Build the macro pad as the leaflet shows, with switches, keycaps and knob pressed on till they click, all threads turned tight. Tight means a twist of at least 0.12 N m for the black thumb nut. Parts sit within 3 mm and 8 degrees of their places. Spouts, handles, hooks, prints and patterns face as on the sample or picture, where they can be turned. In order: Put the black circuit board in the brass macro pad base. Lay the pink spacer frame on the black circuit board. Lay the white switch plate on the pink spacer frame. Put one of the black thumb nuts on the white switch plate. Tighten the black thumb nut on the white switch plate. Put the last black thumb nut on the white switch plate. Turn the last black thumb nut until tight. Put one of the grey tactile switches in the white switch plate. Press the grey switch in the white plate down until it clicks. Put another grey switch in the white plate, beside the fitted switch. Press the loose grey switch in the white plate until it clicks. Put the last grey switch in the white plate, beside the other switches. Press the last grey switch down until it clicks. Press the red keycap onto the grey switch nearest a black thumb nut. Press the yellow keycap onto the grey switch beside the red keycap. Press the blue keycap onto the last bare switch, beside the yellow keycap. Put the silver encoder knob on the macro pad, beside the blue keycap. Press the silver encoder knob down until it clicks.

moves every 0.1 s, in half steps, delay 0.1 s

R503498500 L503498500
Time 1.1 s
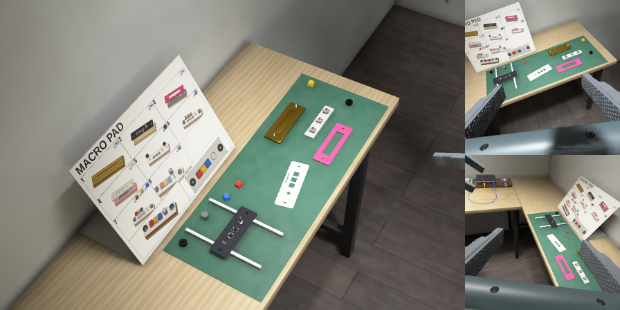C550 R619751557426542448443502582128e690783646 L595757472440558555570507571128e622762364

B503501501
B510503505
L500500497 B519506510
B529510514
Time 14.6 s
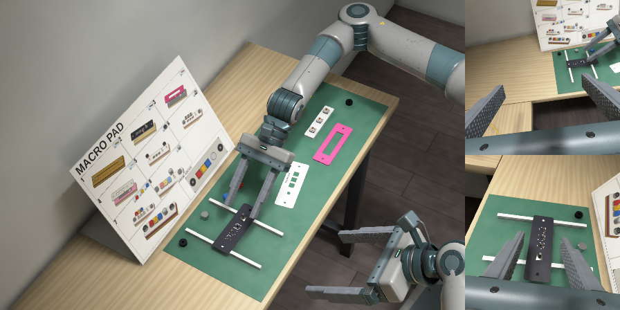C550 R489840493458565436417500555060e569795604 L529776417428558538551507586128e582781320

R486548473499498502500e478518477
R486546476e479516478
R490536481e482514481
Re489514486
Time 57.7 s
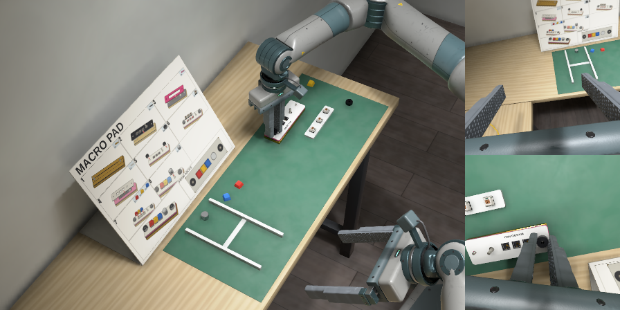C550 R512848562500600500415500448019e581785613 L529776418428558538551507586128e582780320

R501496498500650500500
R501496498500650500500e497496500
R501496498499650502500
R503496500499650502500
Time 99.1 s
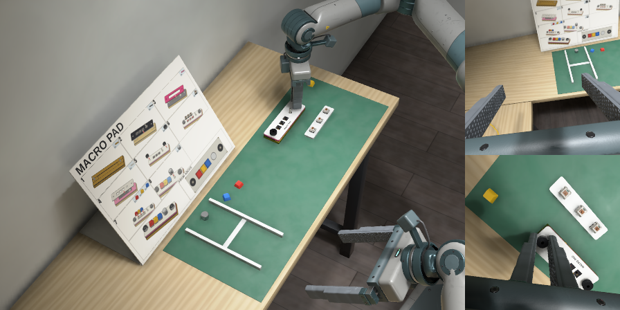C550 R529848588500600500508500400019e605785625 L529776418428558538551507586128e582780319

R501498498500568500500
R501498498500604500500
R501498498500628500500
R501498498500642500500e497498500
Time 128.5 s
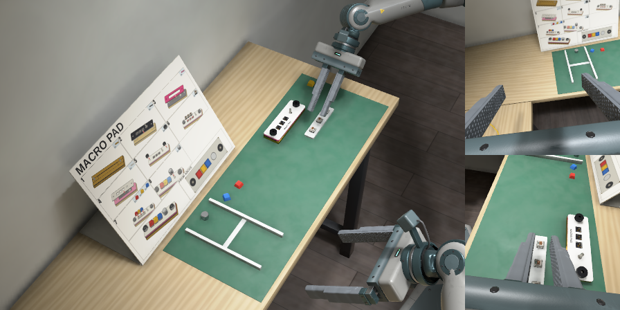C550 R540840570460567438416500554026e651787630 L529776418428558538551507586128e582781320

R498508493
R496522486
R489538478
R487548474500498500500
R487542474
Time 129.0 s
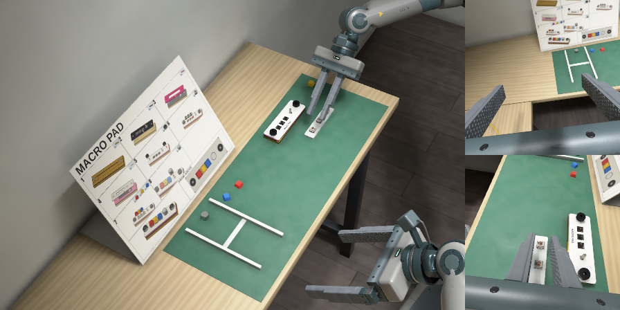C550 R540843569460567438416500554026e649787630 L529776418428558538551507586128e582781320

R492532481
R496518489
hold
hold
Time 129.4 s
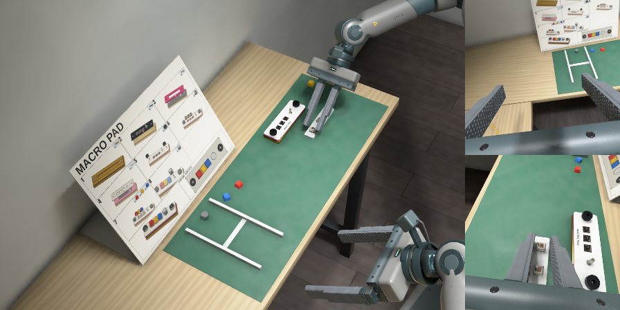C550 R538849566460567437415500553026e645787630 L529776418428558538551507586128e582781320

hold
R501498498500500500475
hold
hold
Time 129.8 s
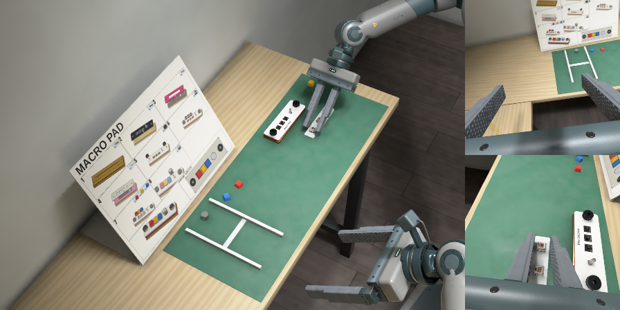C550 R538849565460567437415500553015e645787630 L529776418428558538551507586128e582781320

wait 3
R501486498
R501474498
R498448499
R493430499
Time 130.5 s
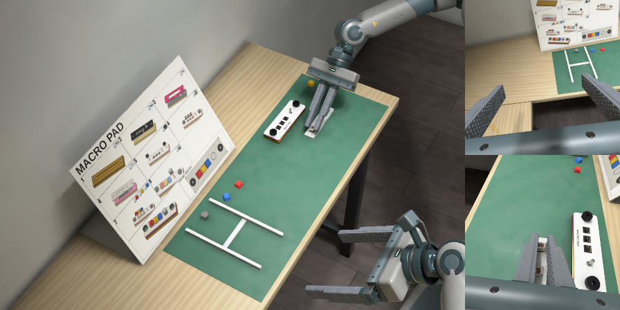C550 R537848565460567437415500553014e645787630 L529776418428558538551507586128e582781320

R460430501499502502500
R426446502
R397470504
R388490505500502500500
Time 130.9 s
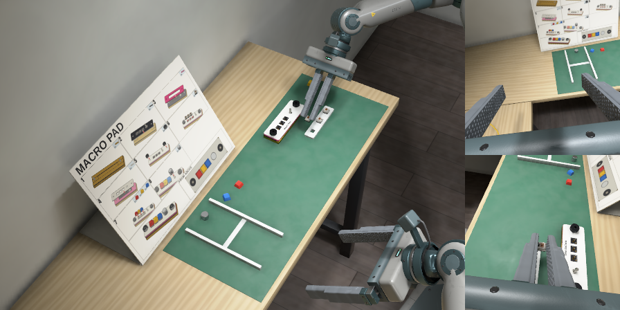C550 R533838566460567437416500554014e641786631 L529776418428558538551507586128e582781320

R408514503
R436532502
R466540501
R487538500
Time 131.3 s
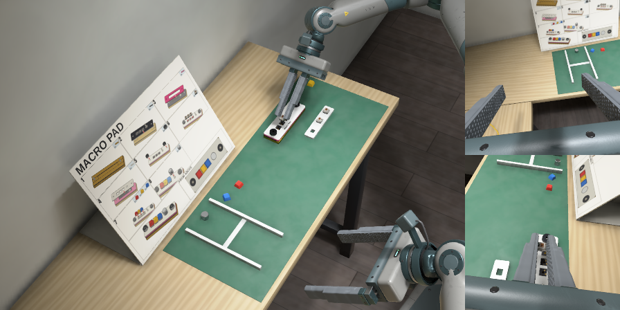C550 R517839567460567437416501554014e626786630 L528776418428558538551507586128e582781320

R498524499
R501512498500502500500
R501502498
hold
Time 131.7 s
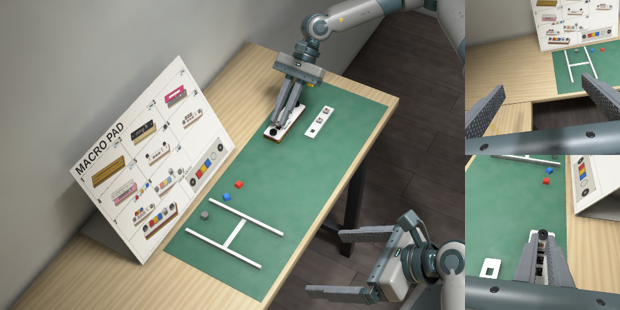C550 R515844567459567437416500555014e624786630 L529776418428558538551507586128e582780320

hold
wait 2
R503502500
R503506500502502501500
R503510500
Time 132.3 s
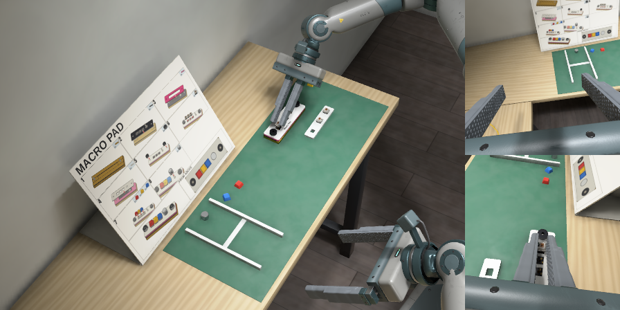C550 R515845567459567438416501555014e624786629 L529776418428558538551507586128e582781320

R501510498
R501512498
R501512498
hold
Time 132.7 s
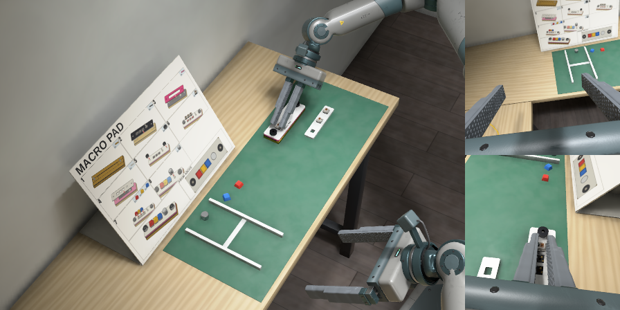C550 R515847567458567438417500556014e624786630 L529776418428558538551507586128e582781320

hold
R503502500500500500500
hold
hold
hold
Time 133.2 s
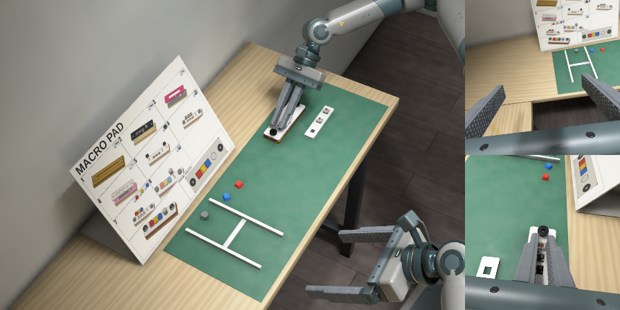C550 R515847567458566438417500556014e624786630 L529776418428558538551507586128e582781320

R503502500500500500510
R503502500500500500508
hold
hold
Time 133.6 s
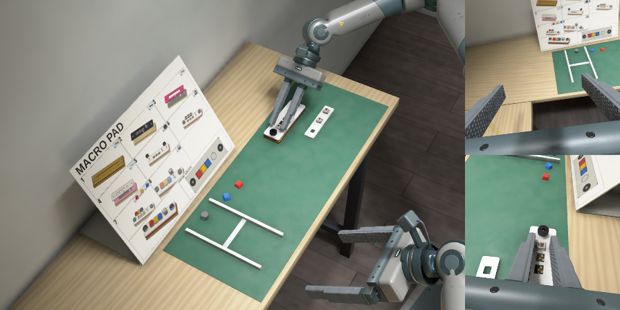C550 R515848567458566438417500556023e624786630 L529776418428558538551507586128e582781320

R501498498
R501492498
R501486498
R500478497
R503480497
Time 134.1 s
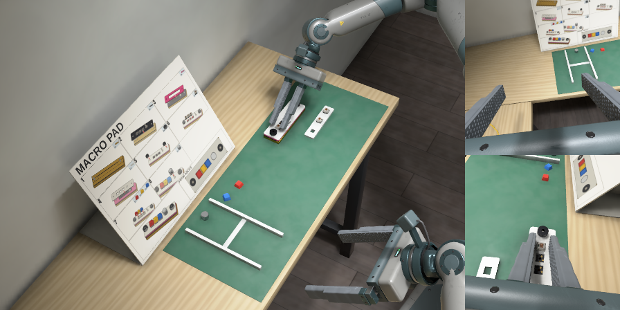C550 R515847567458566438417500556022e624786630 L529776418428558538551507586128e582781320

R503486497
hold
hold
R501496498500500500485
hold
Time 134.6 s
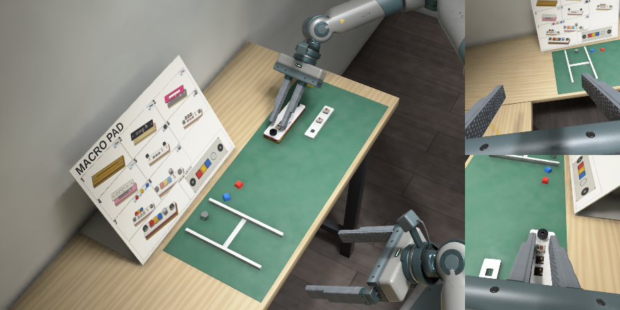C550 R515845567458566438417500556022e624786630 L529776418428558538551507586128e582781320

hold
hold
R501498498
R501506498
R503514500
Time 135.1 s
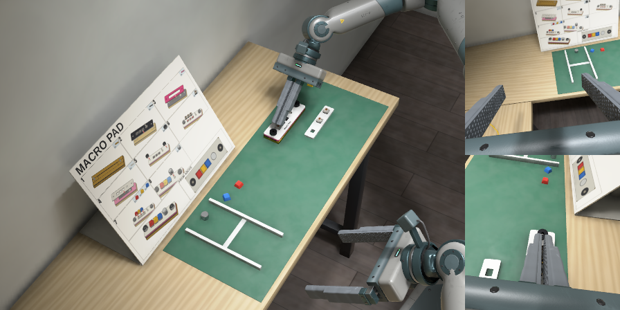C550 R515845567458566438417500556005e624786630 L529776418428558538551507586128e582781320

R504526501
R504532501
R507542501
R506548502
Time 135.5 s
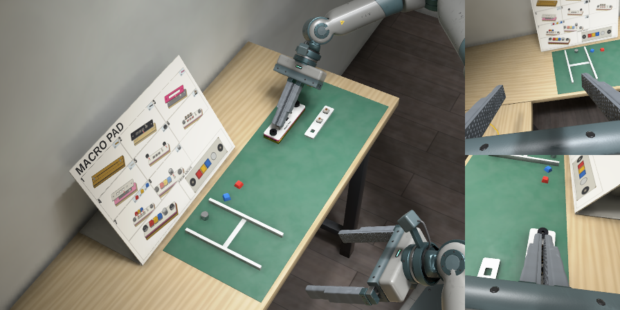C550 R515846567457565437417499556005e624786630 L529776417428558538551507586128e582780320

R506550502
hold
hold
hold
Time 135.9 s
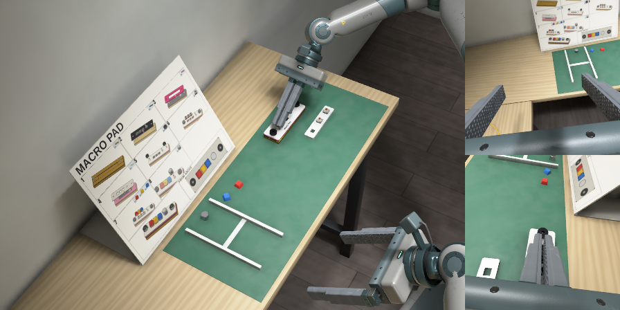C550 R515846567456563436417498556005e625786630 L529776417428558538551507586128e582781320

R506542502
R504530501
R503510500
R501490498506500492510
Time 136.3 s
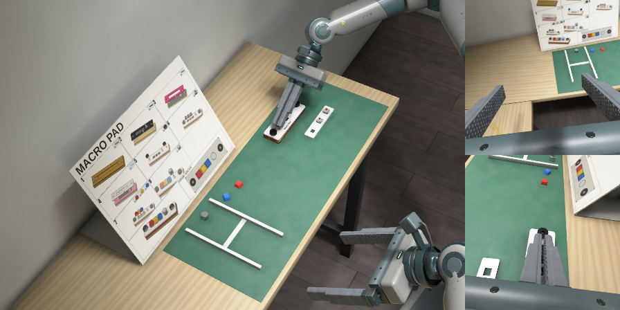C550 R515846567456563436417499556005e625786630 L529776417428558538551507586128e582781320

R501478498
R503470500
R509460502
R518462509503500500512
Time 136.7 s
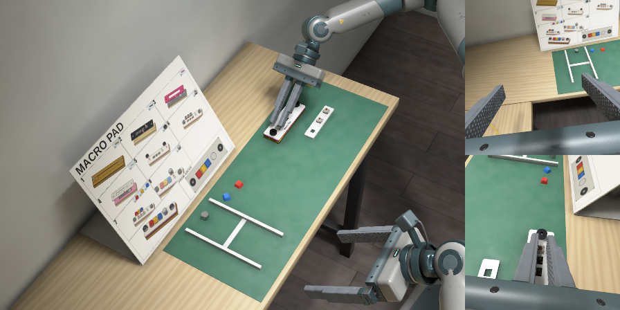C550 R514844567458566438417500556015e624786630 L528776418428558538551507586128e582781320

R542468521
R570474531500498500500e567504506 Le498502499
R599480539500496500500e600508504
R617488540e617512502
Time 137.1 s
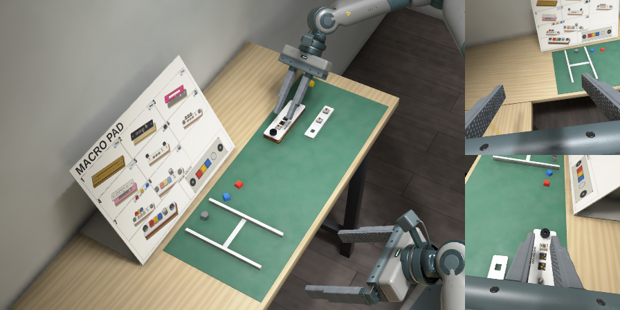C550 R520839570458567438417500556027e631785630 L529776418428558538551507586128e582780320

R621500539500496500500e616512496
R614508534e607514492
R589508526500496500500e584510491
R563506518
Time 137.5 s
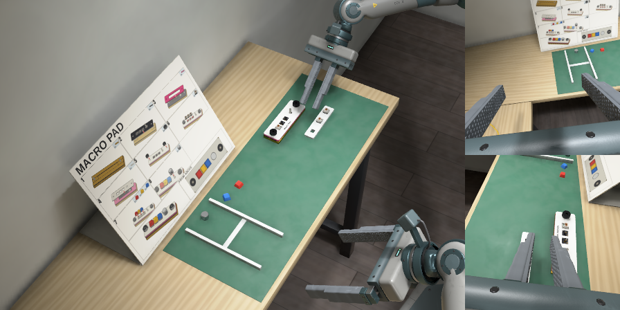C550 R538838576459567438416499555027e650787630 L529776418428558538551507586128e582780320

R535504508
R519502502
hold
hold
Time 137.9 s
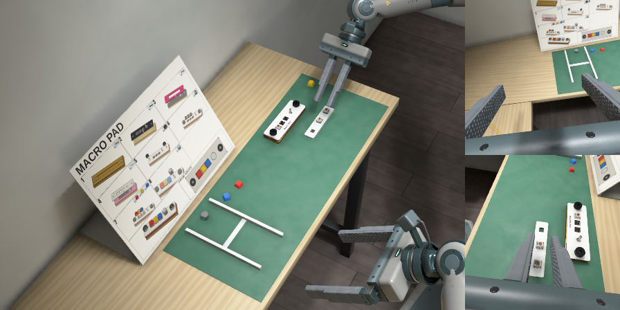C550 R546839579460567437416499554027e657788629 L529776418428558538551507586128e582780320

hold
R498510493
R493522487
R489540478
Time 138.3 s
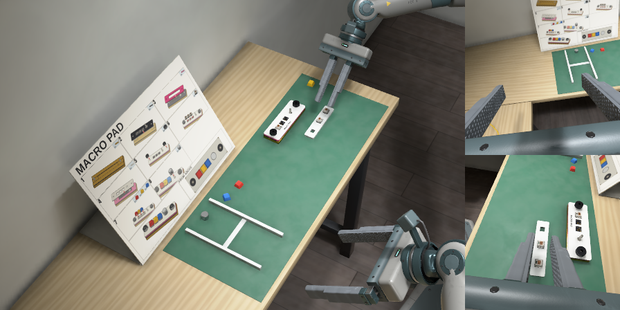C550 R546840578460567437415500553027e658788629 L529776418428558538551507586128e582780320

R485548475
R487546474498500499500
R490534481
R496518489
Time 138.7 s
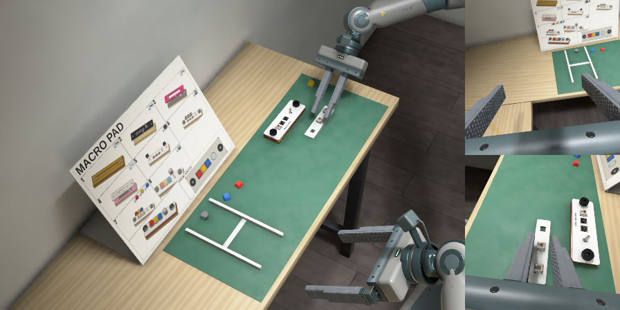C550 R543848575460567437415500553027e654788630 L529776418428558538551507586128e582780320

hold
hold
hold
R501498498502500501474
hold
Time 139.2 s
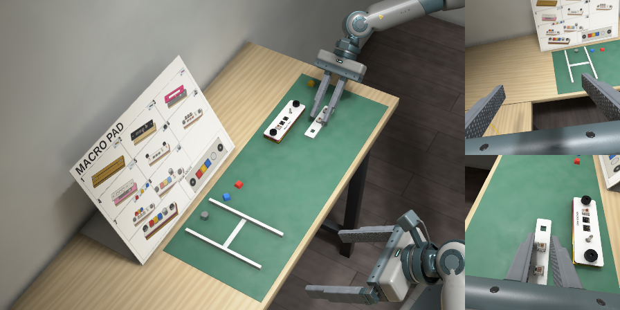C550 R543849574460566437415500553027e652788630 L529776418428558538551507586128e582780320

hold
hold
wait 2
R501486498
R501472498
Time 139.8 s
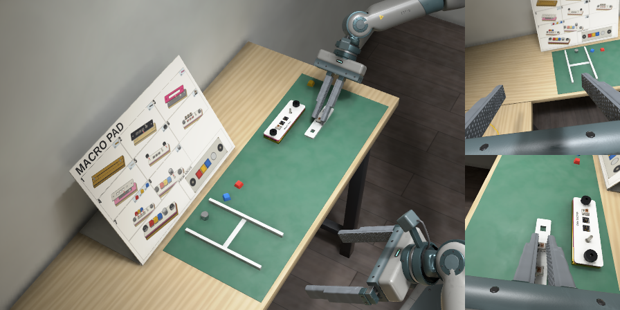C550 R543849574460567437415500553014e652788630 L529776418428558538551507586128e582780320

R498446499
R487428497
R455430492
R418448487500502500500
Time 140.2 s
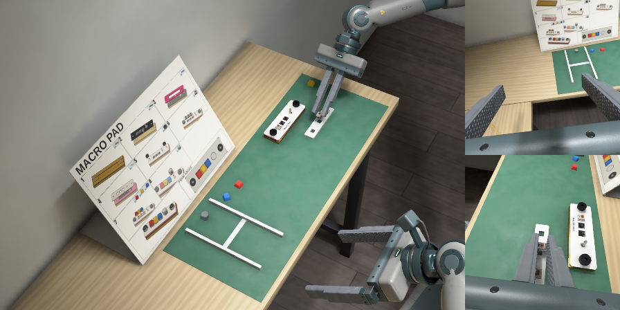C550 R542843574460567437415500553014e653787630 L529776418428558538551507586128e582780320

R389472482498504499500
R379492481
R399514485499504502500
R428532488500504503500
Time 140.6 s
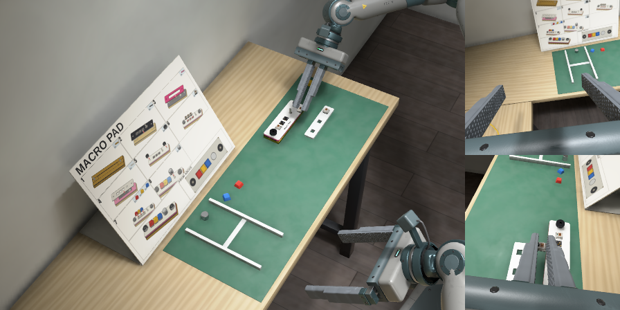C550 R527837572460567437416501554014e637786631 L529776418428558538551507586128e582780320

R461542494
R484538497
R496526499
hold
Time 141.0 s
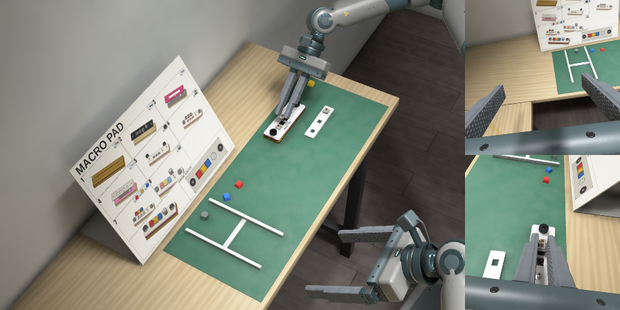C550 R517843571459566437417500555014e628786630 L529776418428558538551507586128e582780320

hold
hold
hold
R503502500
R503506500
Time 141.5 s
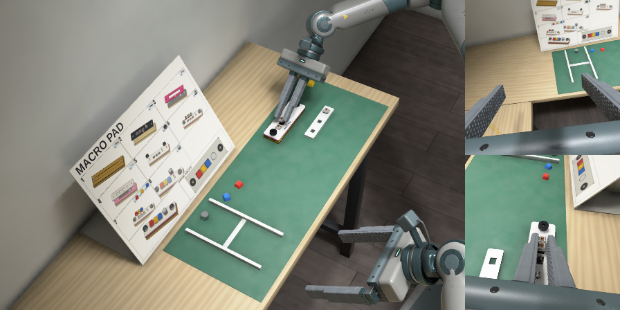C550 R517845571458566438417500556014e628786630 L529776418428558538551507586128e582780320

R503510500
R501510498
R503512497
R503510497
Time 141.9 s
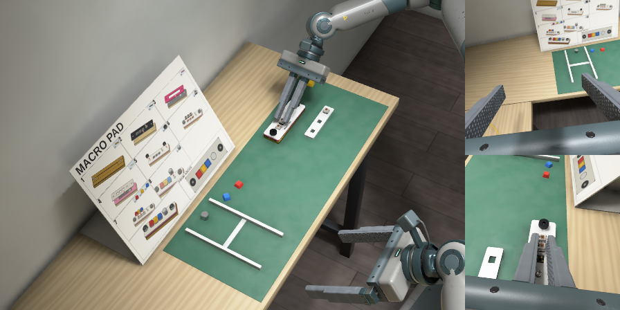C550 R517846571458566438417500556014e627786630 L529776418428558538551507586128e582780320

R501508498
hold
hold
hold
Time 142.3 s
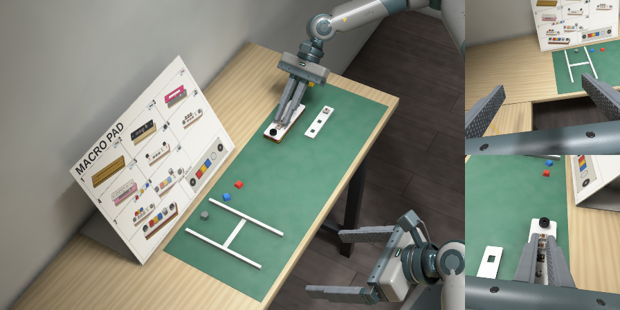C550 R517847571458566437417500556014e627786630 L529776418428558538551507586128e582780320

R503502500501500498510
R503502500501500498508
hold
hold
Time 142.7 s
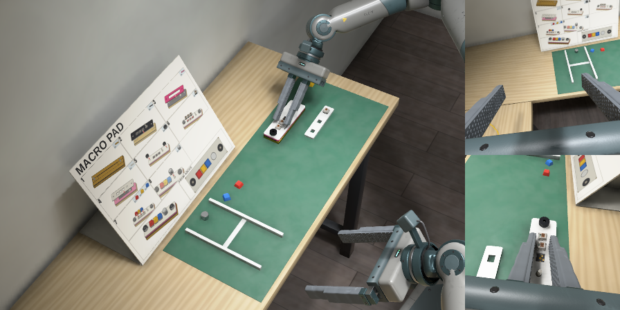C550 R517848571458566438417500556022e627786630 L529776418428558538551507586128e582780320

hold
R501494498
R501488498
R501482496
R501480496
R503484497
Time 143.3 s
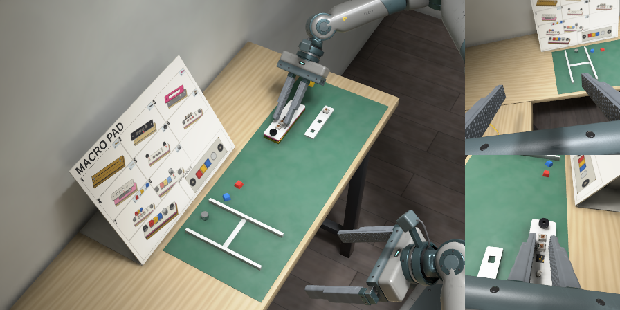C550 R517846571459566438417500556022e627786630 L529776418428558538551507586128e582780320

R501490498
hold
hold
R501498498502500501485
hold
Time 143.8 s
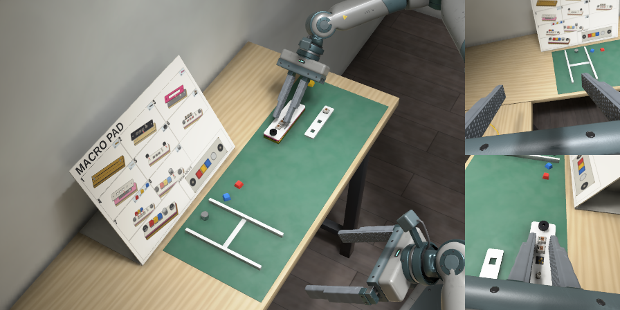C550 R517845571459566438417500556022e627786630 L529776418428558538551507586128e582780320

hold
R503496500500500500500
hold
hold
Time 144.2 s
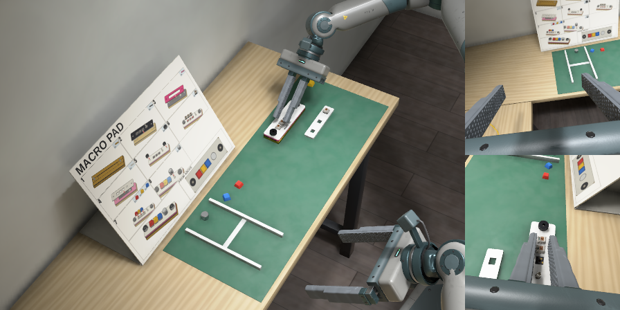C550 R517845571458567438417500556005e627786630 L529776418428558538551507586128e582780320

R501498498
R501506498
R504516498
R506526499
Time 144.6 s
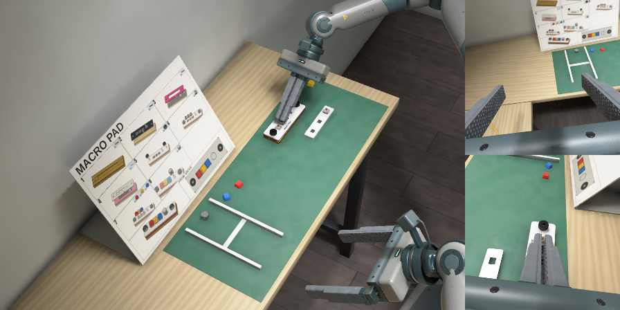C550 R517845571459567438417500556005e627786630 L529776418428558538551507586128e582780320

R506532499
R507540501
R507548501
R506550502
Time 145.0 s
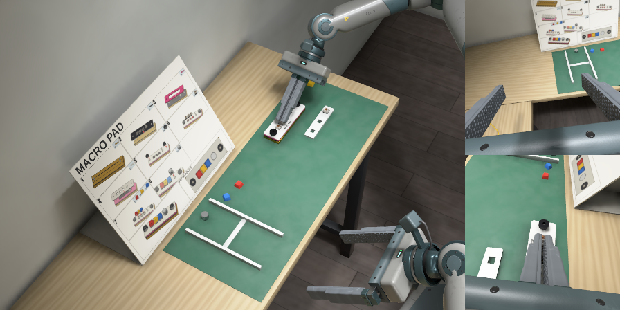C550 R517846571457565437417498556005e628786630 L529776417428558538551507586128e582780320

hold
hold
R507550501
hold
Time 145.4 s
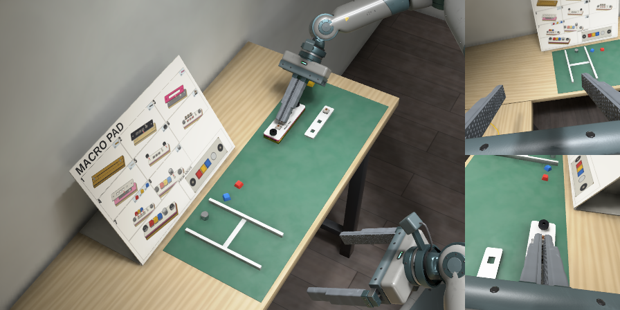C550 R517846571456563436417498556004e628786630 L529776417428558538551507586128e582781320

hold
R507542501
R506530499
R503510500
R501490498506500492510
R501478498
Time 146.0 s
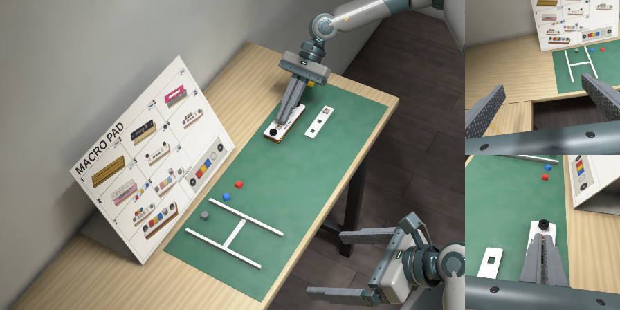C550 R517846571456564437417499556005e628786630 L529776417428558538551507586128e582781320

R501468498
R509458505
R521462512501498498512
R548466526e546506504 Le498502499
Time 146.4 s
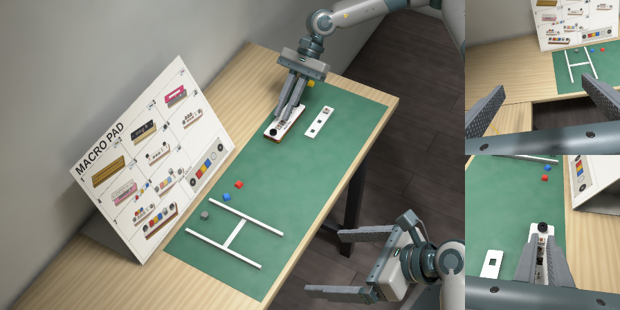C550 R517843571458566438417500556015e628785630 L529776418428558538551507586128e582780320

R577472539e576512502
R608482551500498500500
R625490555500496500500
R628500555
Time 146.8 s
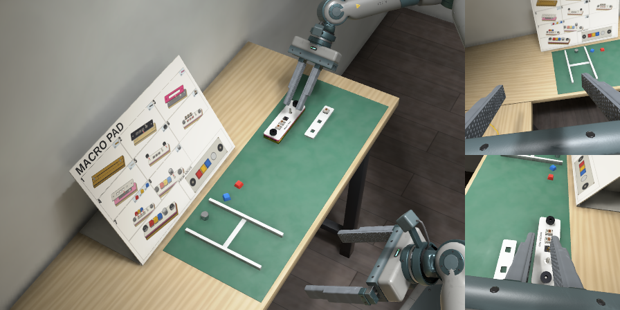C550 R527838577459567438417500555027e639787631 L529776418428558538551507586128e582780320

R619504550500496500500
R595508538e591510486
R570508528e558512488
R540506514
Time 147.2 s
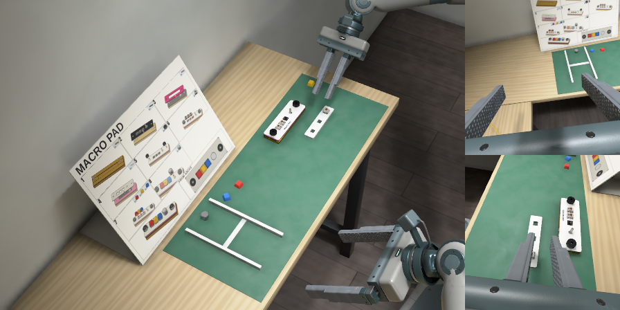C550 R546839585459567437416500554027e659788629 L529776418428558538551507586128e582780320

hold
R507500501
hold
hold
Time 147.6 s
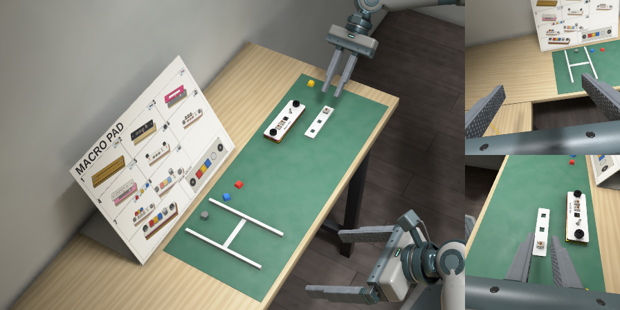C550 R551839587460567437416500554027e663789628 L529776418428558538551507586128e582780319

hold
R499510492
R496522486
R489540478
R487548474
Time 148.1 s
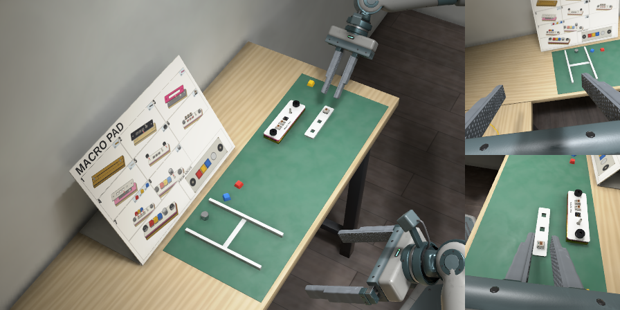C550 R551841587460567437416500554027e663789628 L529776418428558538551507586128e582780319

R489546476
R492534481
R494518488
hold
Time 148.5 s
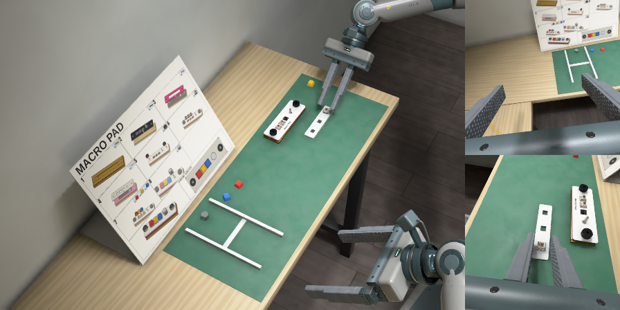C550 R549848583460567437415500553027e659789629 L529776418428558538551507586128e582780319

hold
hold
R503498500500500500474
hold
